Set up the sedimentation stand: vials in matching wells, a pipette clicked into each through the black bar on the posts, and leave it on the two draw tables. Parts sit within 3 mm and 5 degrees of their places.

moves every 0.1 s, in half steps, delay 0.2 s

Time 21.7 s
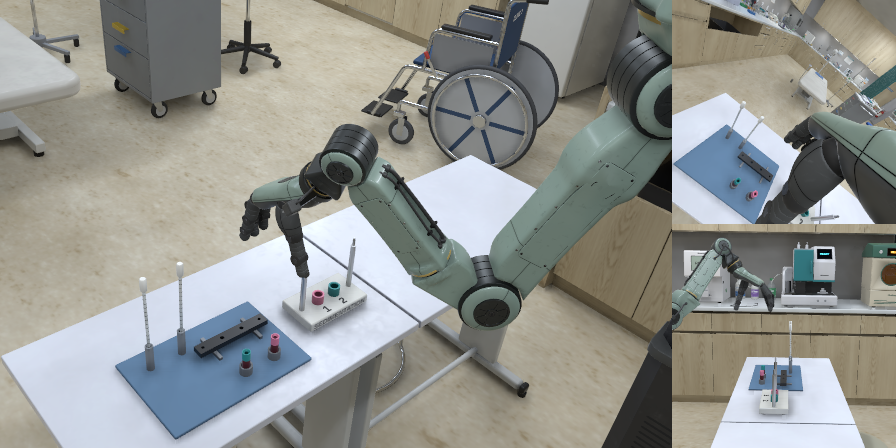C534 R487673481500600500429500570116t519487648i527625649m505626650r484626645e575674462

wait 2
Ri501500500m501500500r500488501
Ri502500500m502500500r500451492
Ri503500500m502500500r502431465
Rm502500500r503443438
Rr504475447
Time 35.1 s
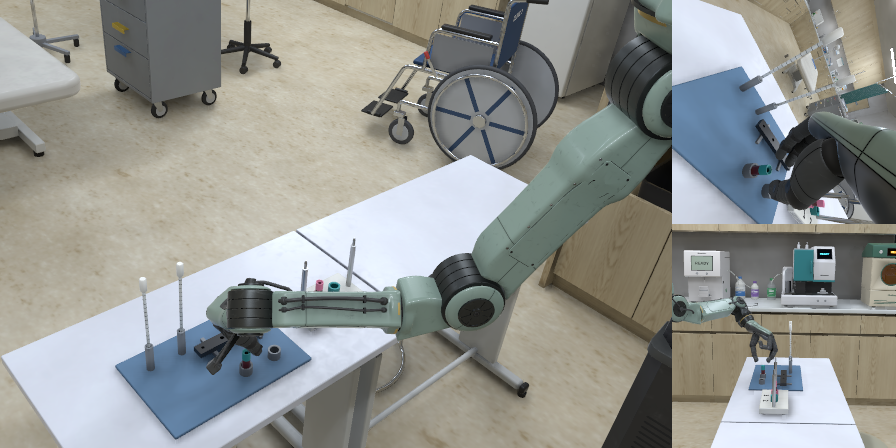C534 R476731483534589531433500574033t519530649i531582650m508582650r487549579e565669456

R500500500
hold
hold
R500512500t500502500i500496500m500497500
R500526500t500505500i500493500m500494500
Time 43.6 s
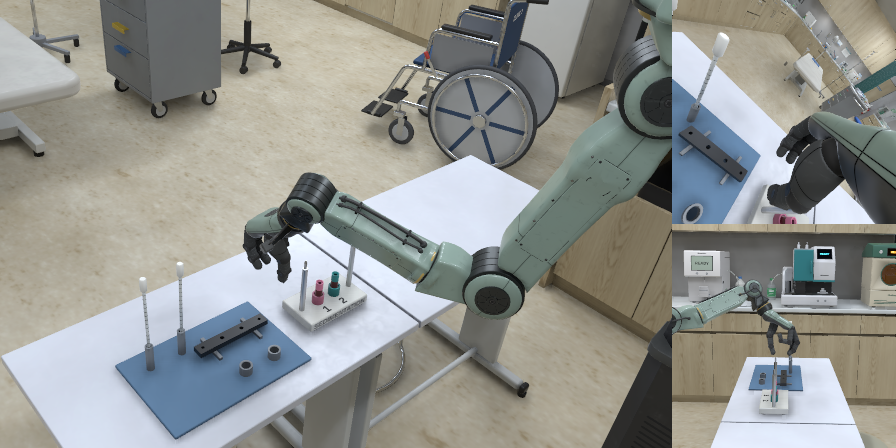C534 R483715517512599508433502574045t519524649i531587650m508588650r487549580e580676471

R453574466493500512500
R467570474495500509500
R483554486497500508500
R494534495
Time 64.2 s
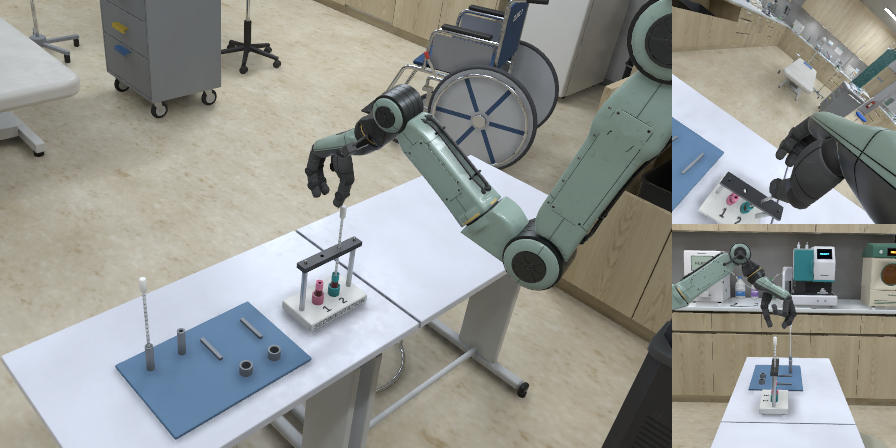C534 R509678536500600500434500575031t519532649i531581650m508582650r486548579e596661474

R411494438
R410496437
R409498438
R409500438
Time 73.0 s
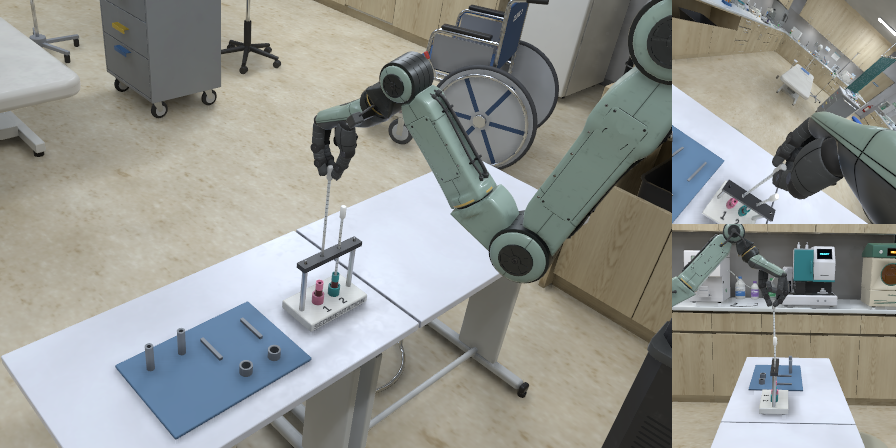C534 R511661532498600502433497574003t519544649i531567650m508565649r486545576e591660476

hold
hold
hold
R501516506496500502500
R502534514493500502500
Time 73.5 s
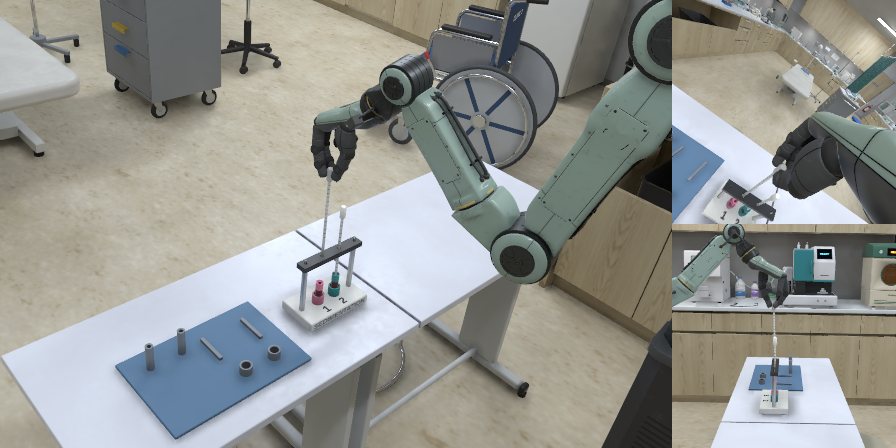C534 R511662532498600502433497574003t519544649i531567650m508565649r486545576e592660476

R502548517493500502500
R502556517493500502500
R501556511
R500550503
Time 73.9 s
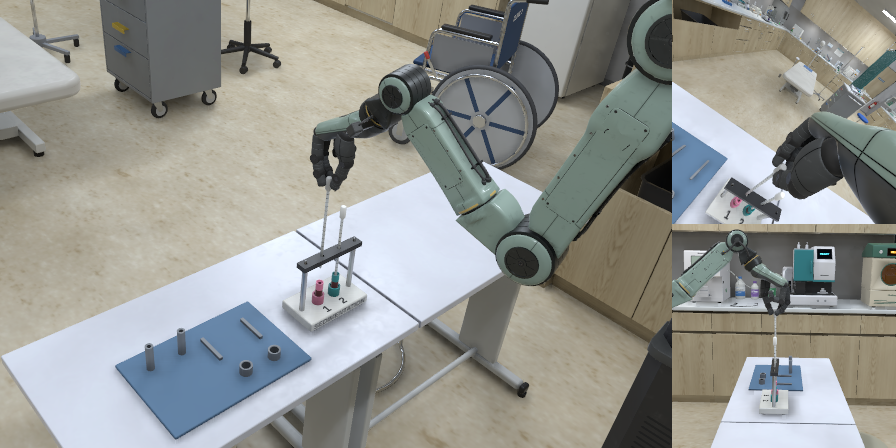C534 R511670534497600497433500574003t519544649i531567650m508565649r486545576e594660476

R501546498500500500500
R501546498
R500548500
R500546500
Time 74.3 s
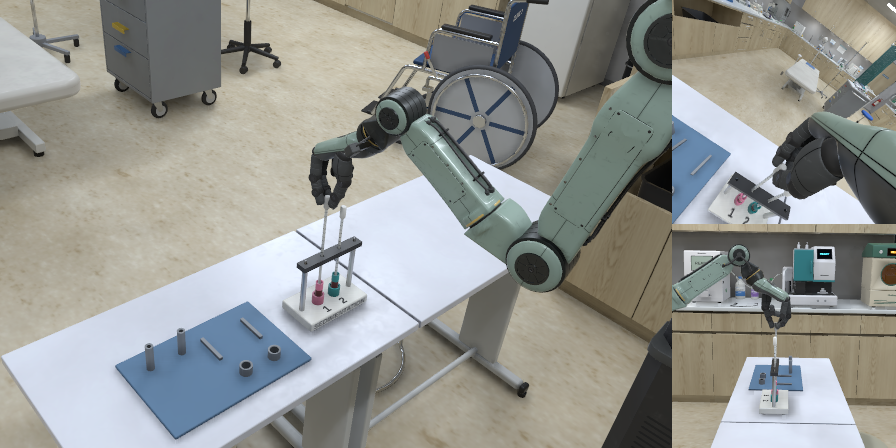C534 R511681535497600496433501574003t519544649i531567650m508565649r486545576e599662473

R500534500
R500520500
R500508500
hold
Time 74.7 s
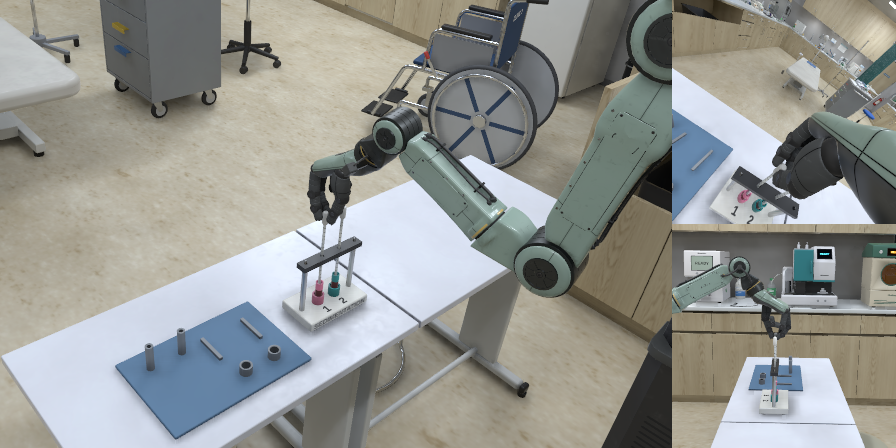C534 R511690535497600496433501574003t519544649i531567650m508565649r486545576e602662471

hold
hold
R500502500
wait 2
R500500500t501502500i500498500
Rt500499500i500499500
Ri500501500m500501500
R500500500
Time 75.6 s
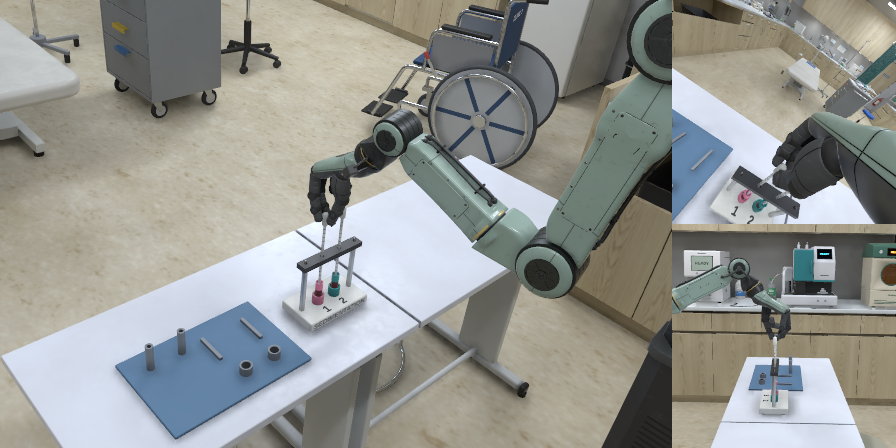C534 R511690535497600496433501574004t519543649i532568651m508565649r486545576e602662471

Rt500499500i500502500m500502500
R500496500m500502500
R500482500t500495500i500506499m500507500
R500468500t500493500i500510499m500512501r500502502
R497466500505500497500i499509499m500512501r500503503
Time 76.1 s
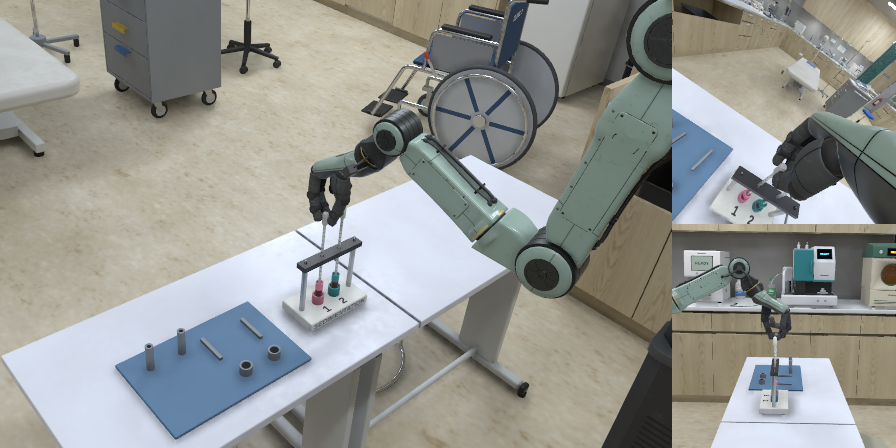C534 R511689535497600496433501574008t519542649i532570651m508567649r486545576e602662471

R496472499508500493500i499504500m500506501
R497484498i499499500m500500501
R500496500501500498500m500498500r500501501
Ri500498500
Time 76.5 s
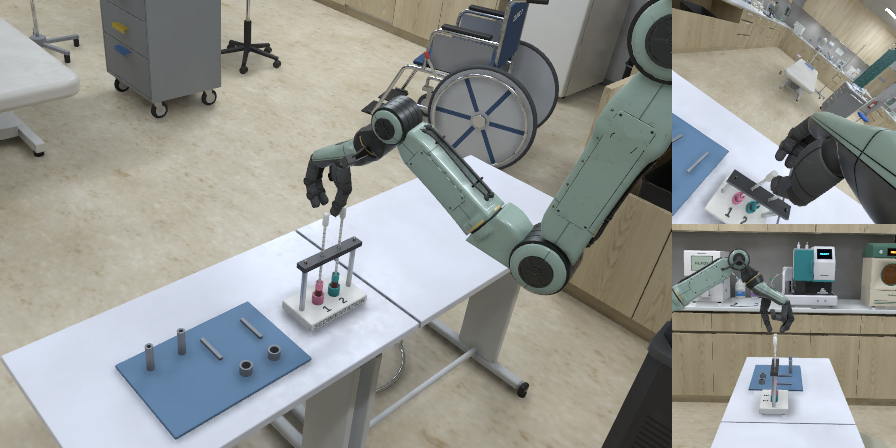C534 R511683535499600500433500574025t519536649i531579650m508579650r486547579e600662472

hold
Rm500499500
hold
hold
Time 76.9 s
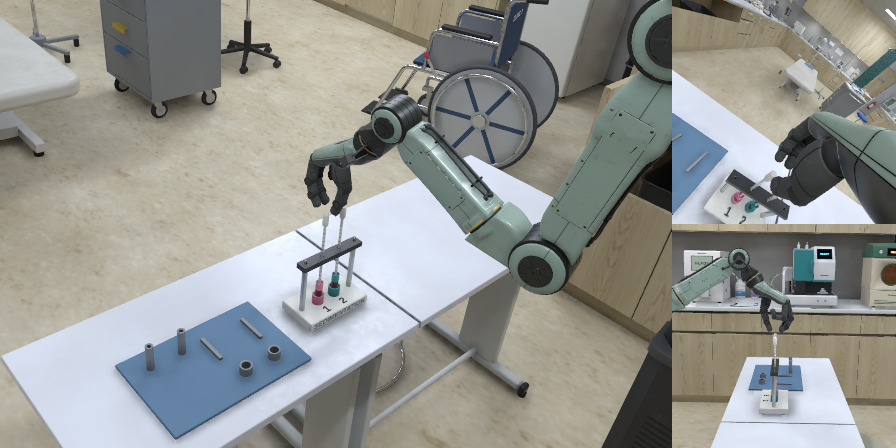C534 R511683535499600500433500574023t519535649i531577650m508577650r486548580e599662472

R500502500t500504500i500497500m500497500
R500504500501500498500t500505500i500496500m500495500
R500506500t500505500i500496500m500495500
R498506499t500505500i500496500m500495500
R500506497t500505500i500496500m500495500
R501506498t500505500i500496500m500495500
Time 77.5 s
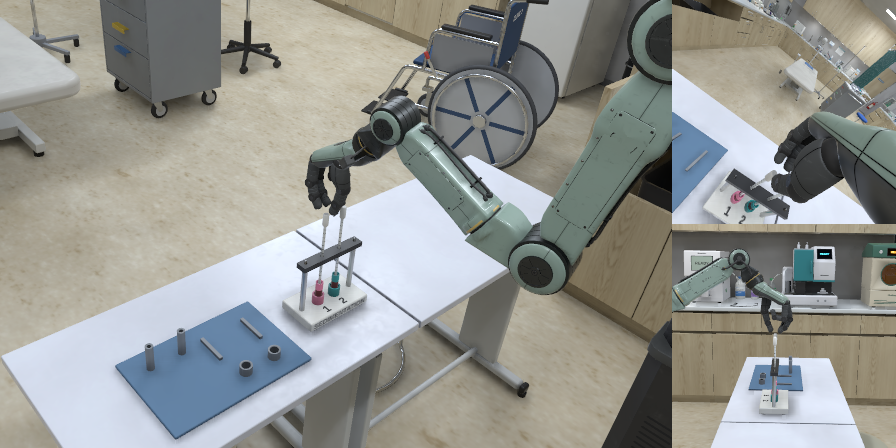C534 R511684535500600500433500574014t519540649i531573650m508572650r486548580e599662472

Rt500505500i500495500m500495500
R500506500t500505500i500495500m500495500
R500514500t500505500i500495500m500496500
R500520500t500501500i500499500m500499500
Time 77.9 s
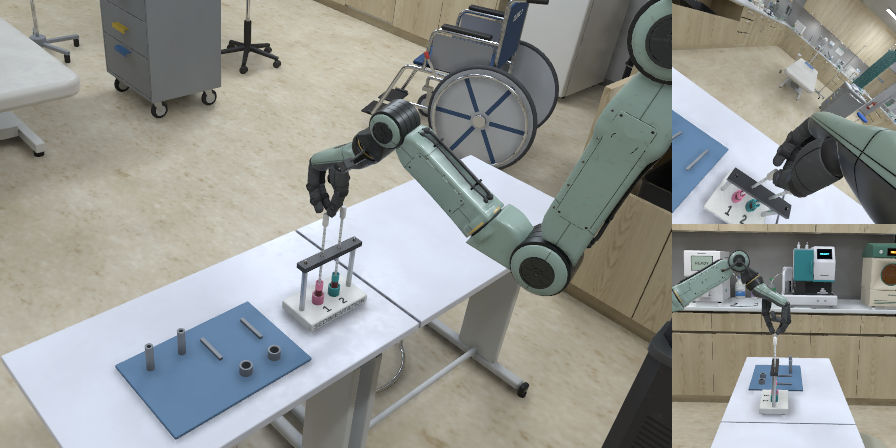C534 R511685535500600500433500574002t519546649i531568650m508566650r486548580e600662472

R500522500t501506498i499498499m500497498r500500499
R501528498r500500497
R501532498
R503532500r500501497
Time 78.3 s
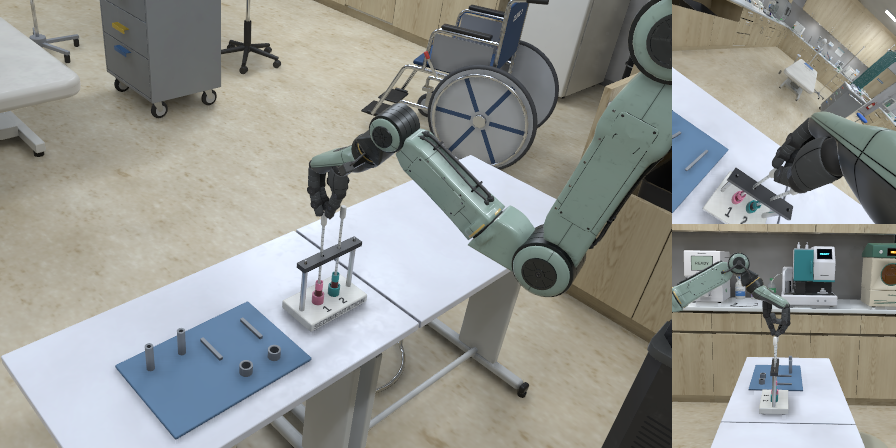C534 R511687535499600501433499574000t519549649i531565650m508563650r486548580e600662471

R503534500
hold
hold
hold
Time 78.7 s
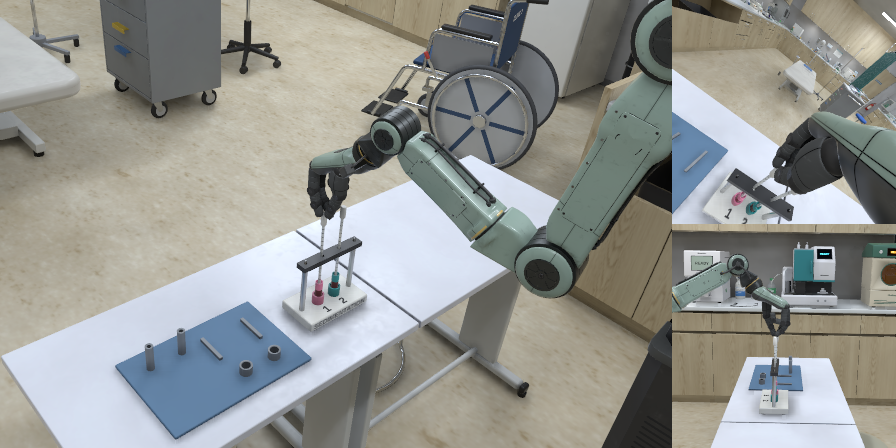C534 R511687535498600501433498574000t519550648i531565650m508562649r486549576e601662471

hold
R501514498
R503496500
R507482508
R516474515i499496499
R532480528t500505498
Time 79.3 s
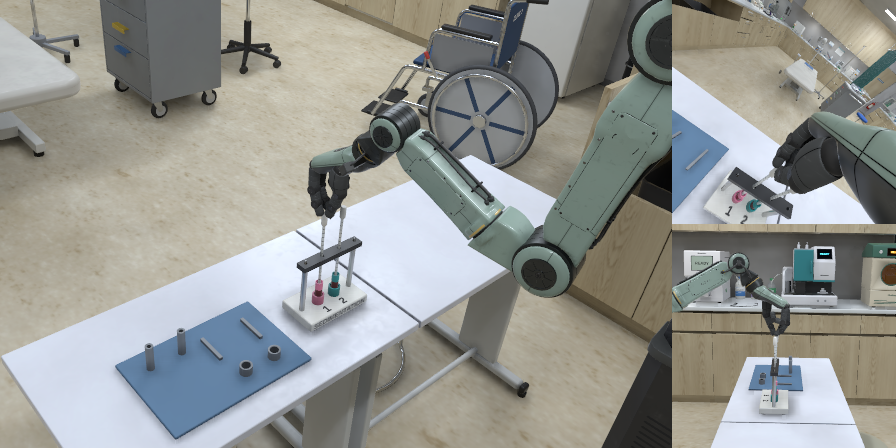C534 R511686535500600500433500574000t519551648i530565650m508561649r486549576e600662471

R543496536t500506498i500497499m500497499r500500499
R535510533t500507498i500497499
R521520522t501508497m500496498r500500498
R508526509t501509497i499496499
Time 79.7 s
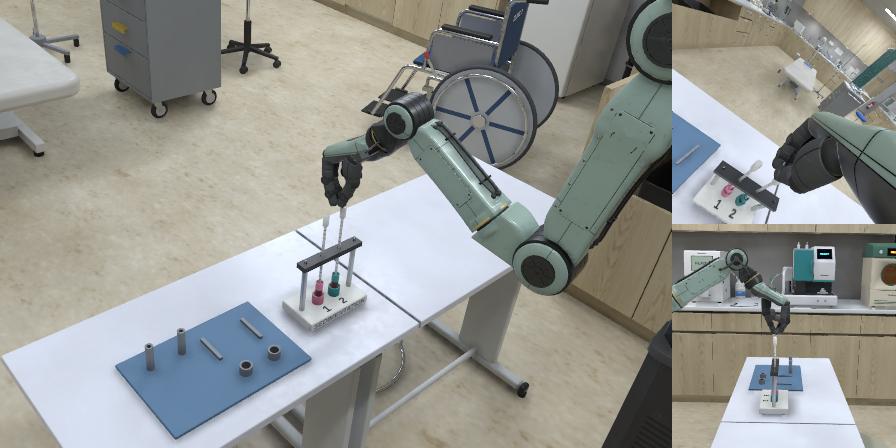C534 R518683542500600500433500574000t520551648i530563650m508562649r486549575e601662472

R502528501t501510496i499495498m499495497
R502534497t501510497r500500499
R502540497t501510496m499494497
Rt501510496i498493497m499493497
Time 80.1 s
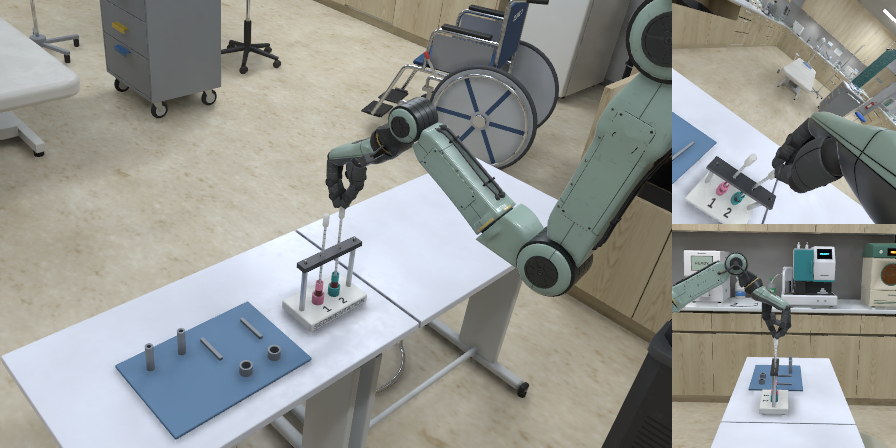C534 R520686544499600501433499574000t520554647i531564650m508562649r486549574e603662472

R498540499t501510496m499492497r500501499
Rt501511496i498492497
Rt502512496i498492497m500491496r500500499
Rt502513495i498491497r500500499
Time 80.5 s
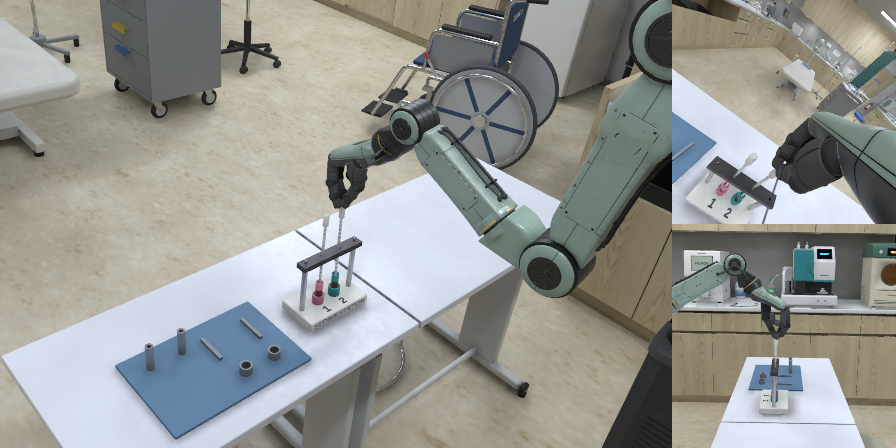C534 R520686543498600501433498574000t520555646i531564650m507562649r486550572e603662471

Rt502514495r500500499
Rt502515494i497490496m499490495
Rr500501499
R500536500
R500520500t501500499i500502499m500503499r500499501
R500498500t499471504i502525502m501528502r500498505
R506474499t499452503i503537501m501541501r500499507
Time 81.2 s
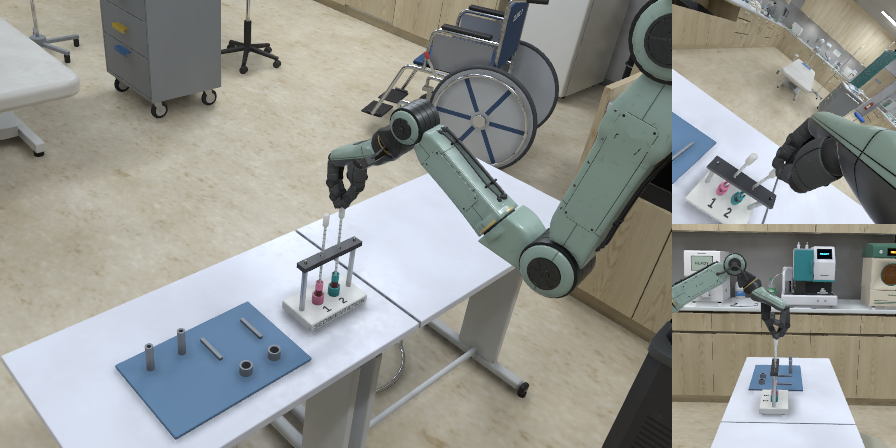C534 R520686543499600501433498574000t520556646i530564650m508562649r486551571e603662472

R521450496t500455503i500530501m499531501r500499507
R551444490t500473498i498520498m499519498
R580452486t500490499m499508499
R590466487
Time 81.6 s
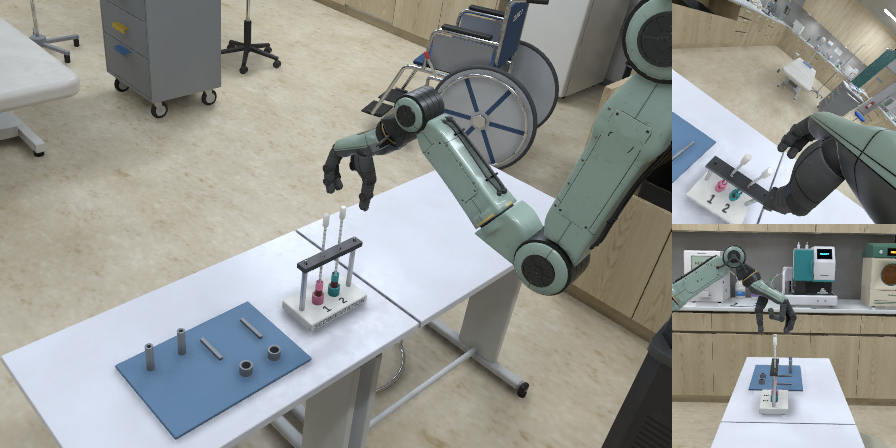C534 R523679543500600501433499574072t520510650i532600651m508601651r486549579e603662472

R584476487
R564486490498500499500t500501500
R542494492
R518498496
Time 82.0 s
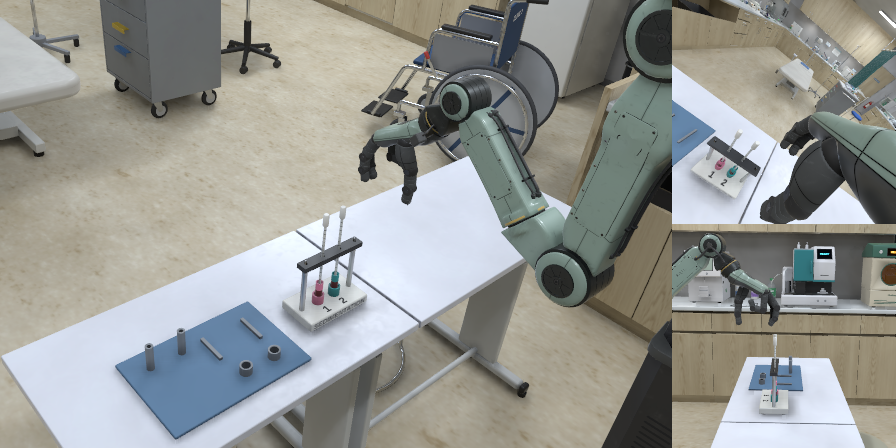C534 R542672540499600501433499574085t519504649i531608650m508607650r486548580e610663467

hold
R500500500
hold
hold
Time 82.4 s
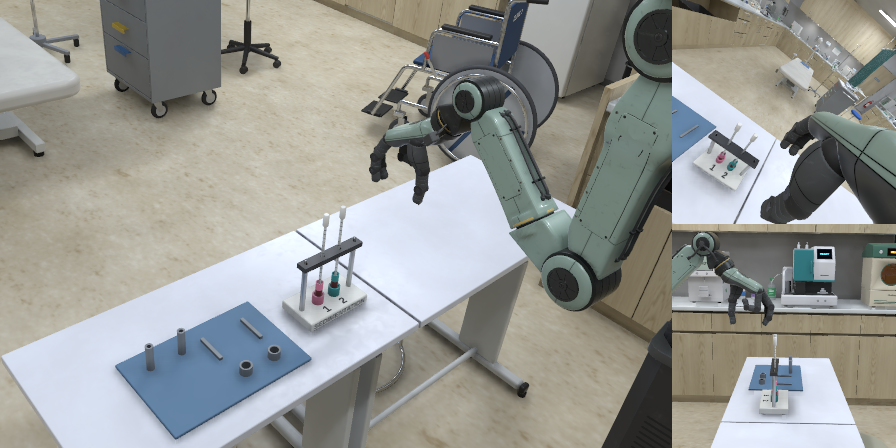C534 R545671539500600500433500574084t519505649i531608650m508607650r486548580e612663464

hold
hold
hold
hold
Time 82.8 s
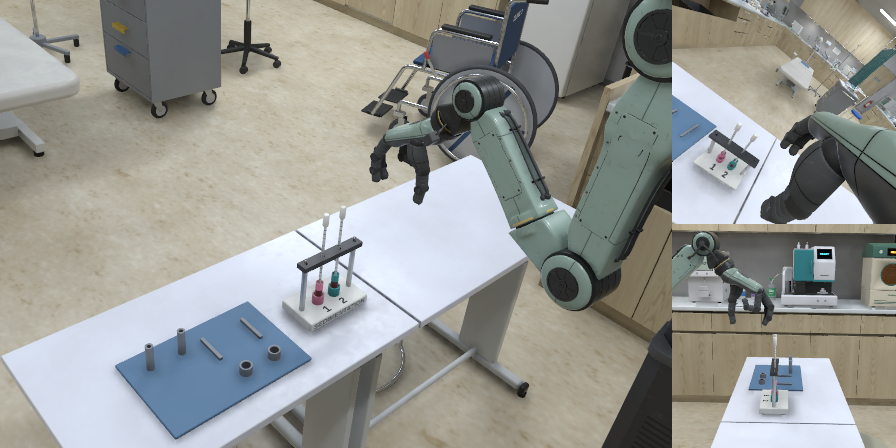C534 R545671539500600500433500574084t519505649i531608650m508607650r486548580e612663465

hold
hold
hold
hold
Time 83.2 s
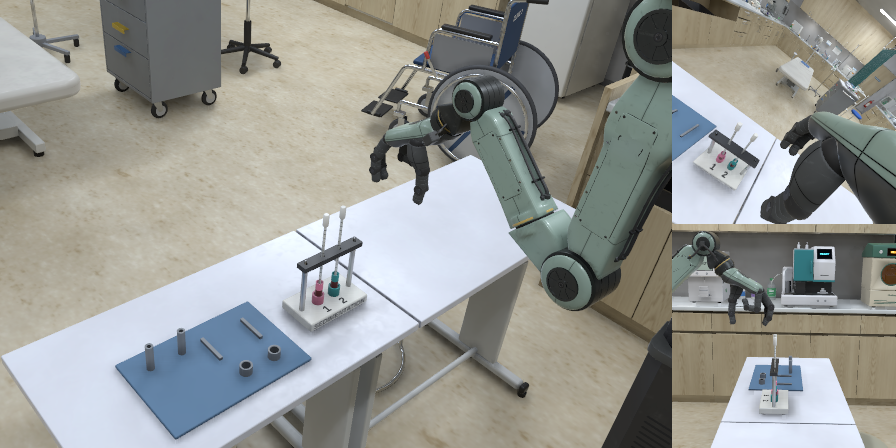C534 R545671539500600500433500574084t519505649i531608650m508607650r486548580e612663465

hold
hold
hold
hold
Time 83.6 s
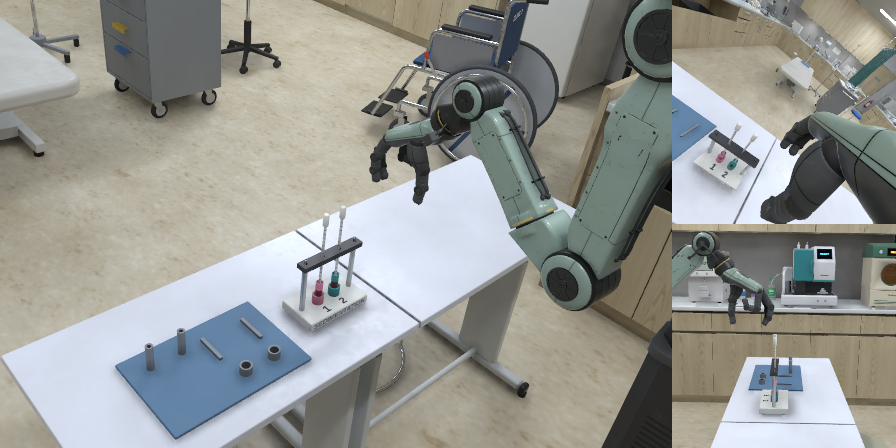C534 R545671539500600500433500574084t519505649i531608650m508607650r486548580e612663465

done
